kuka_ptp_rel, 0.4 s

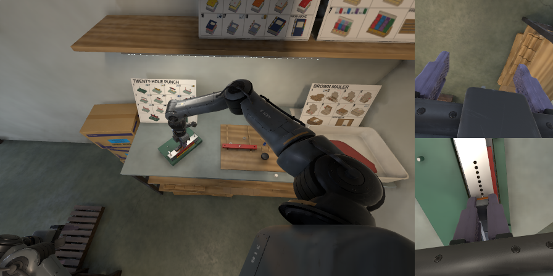R joints 81 37 -109 68 -64 3 43, 562 -317 76, 1 2 -100, -98 18 0, 15. L joints 34 6 -3 74 20 -109 15, 604 304 151, 0 0 -100, 58 -82 0, 94. Torso joints 573. Base. Camera 200 -56 812, 31 -44 -85, -82 -57 0

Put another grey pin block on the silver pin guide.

R: PTP_REL {A1 -0.08, A2 -0.29, A3 -0.02, A4 -0.44, A5 -0.11, A6 0.34, A7 -0.18}
R: GRIP(26.4)
L: PTP_REL {A1 0.05, A2 0.05, A3 0.03, A4 -0.05, A5 -0.03, A6 0.00, A7 -0.03}
